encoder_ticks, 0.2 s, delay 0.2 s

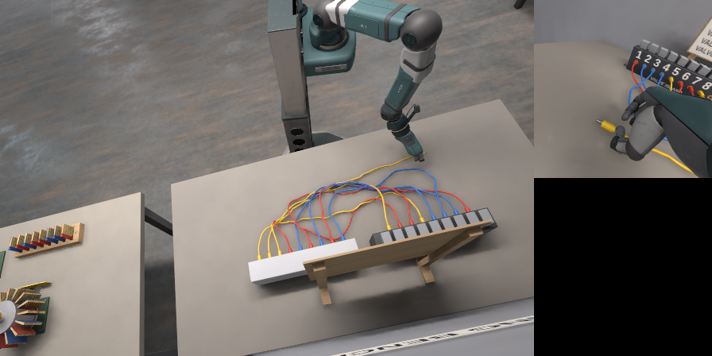R joints 48 68 120 -51 34, 387 -317 847, 36 10 -93, 27 -96 0, 6, tips 18 32 107, 18 62 108, 7 43 74. Torso joints 817. Base. Camera 3 -947 2004, -18 43 -89, 98 3 -18
2594,2825,3417,1470,2429,6,18,32,107,18,62,108,7,43,74,817,0,0,2048

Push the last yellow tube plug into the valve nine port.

2594,2881,3374,1457,2429,6,17,31,106,18,61,108,7,43,74,817,0,0,2048
